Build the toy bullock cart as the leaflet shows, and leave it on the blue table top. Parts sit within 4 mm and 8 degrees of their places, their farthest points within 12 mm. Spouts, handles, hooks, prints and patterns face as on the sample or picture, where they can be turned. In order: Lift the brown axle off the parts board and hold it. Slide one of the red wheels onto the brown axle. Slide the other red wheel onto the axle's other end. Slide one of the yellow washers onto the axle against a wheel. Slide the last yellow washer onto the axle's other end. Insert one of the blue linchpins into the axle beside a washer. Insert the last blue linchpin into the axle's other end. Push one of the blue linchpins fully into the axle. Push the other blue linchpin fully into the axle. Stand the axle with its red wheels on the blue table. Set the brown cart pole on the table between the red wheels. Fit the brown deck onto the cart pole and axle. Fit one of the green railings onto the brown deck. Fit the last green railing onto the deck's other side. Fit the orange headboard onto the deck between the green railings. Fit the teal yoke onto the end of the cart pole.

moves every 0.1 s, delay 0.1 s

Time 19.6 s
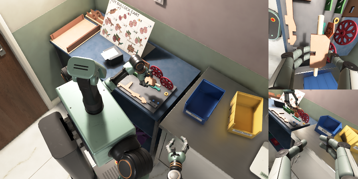C556 R563801366518529594591458495033t500474645i512525646m488525646e498767252 L523808468532594509551475582042t500545646i512486646m488486646e444783422

B509527570
B510529576
B510530577
B510530578
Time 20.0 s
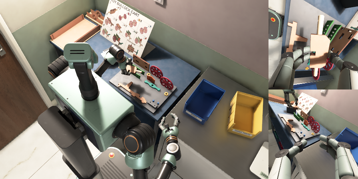C556 R551801401497529596589458515033t500474645i512525646m488525646e512767275 L490808492529594516532475591042t500545646i512486646m488486646e424783430

B510530579
B510531580
B510529574
B509528571
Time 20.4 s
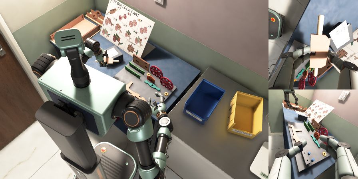C556 R530801435475529592583458536033t500474645i512525646m488525646e523767303 L449808509525594522509475596042t500545646i512486646m488486646e400783433

B508525565
B507522558
B507519550
B506516542
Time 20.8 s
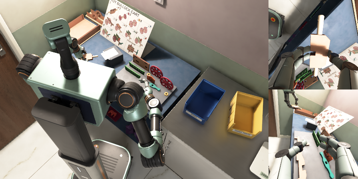C556 R508801459458529586575458551033t500474645i512525646m488525646e526767328 L414808516520594526491475596042t500545646i512486646m488486646e379783431

B505512533
B503508521
B502504511
hold
